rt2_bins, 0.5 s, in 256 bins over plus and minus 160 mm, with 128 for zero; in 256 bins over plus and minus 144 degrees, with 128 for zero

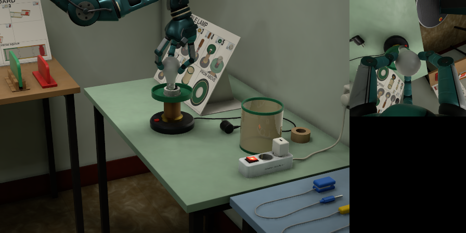R 586 -60 1041, -18 22 -96, -60 75 29, 52, tips 0 -33 152, 30 17 152, -31 18 152. Base. Camera -141 -1592 1605, 40 83 -40, 90 -43 0

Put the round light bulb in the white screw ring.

0 155 176 125 128 128 156 191 128 128 128 128 128 128 128 128 128 128 128 128
